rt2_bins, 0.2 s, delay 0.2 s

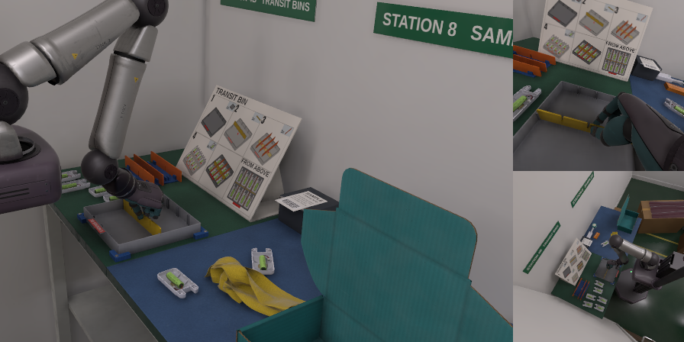R 386 102 42, 9 39 -92, 99 -13 4, 0, tips 16 40 125, 16 54 126, 6 44 68, -10 42 60, -21 40 55. Base. Camera -122 -1023 651, 56 74 -37, 81 -59 5

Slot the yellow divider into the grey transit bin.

0 128 128 128 128 128 128 255 128 128 128 128 128 128 128 128 128 128 128 128 128 128 128 128 128 128
